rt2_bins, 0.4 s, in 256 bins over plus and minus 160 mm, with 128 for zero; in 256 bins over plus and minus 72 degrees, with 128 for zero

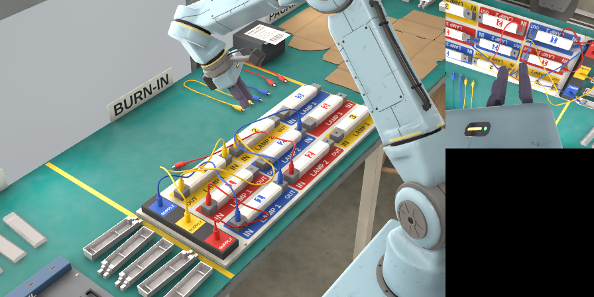R 530 -77 1011, -47 -24 -85, -47 88 1, 20. Base. Camera -180 798 1750, 53 -59 -61, -77 -64 -4

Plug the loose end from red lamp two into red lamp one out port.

0 155 139 127 142 103 134 183 128 128 128
